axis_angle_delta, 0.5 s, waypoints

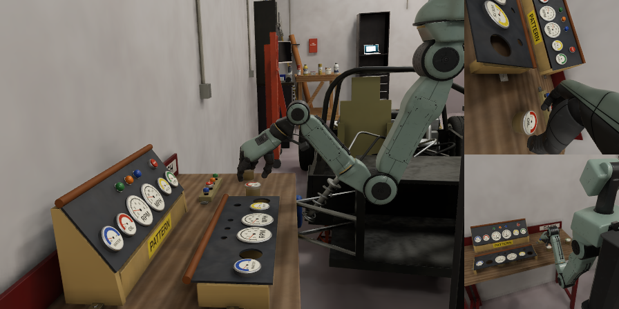R 622 -93 77, 17 -45 -88, 93 36 0, 42, tips 20 15 149, 20 98 150, 8 53 90, -13 49 79. Base. Camera 629 1192 450, 5 -97 -23, -100 -3 -5

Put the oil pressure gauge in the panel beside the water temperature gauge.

position: 0.1 -0.1 -2.2; rotation: 0.99 -0.14 0.00 0.5; gripper: 4.2; thumb: 0.0 0.0 0.0; index: 0.1 0.0 0.1; middle: 0.0 0.0 0.0; ring: 0.0 0.0 -0.1
base: 0.0 0.0 0.0
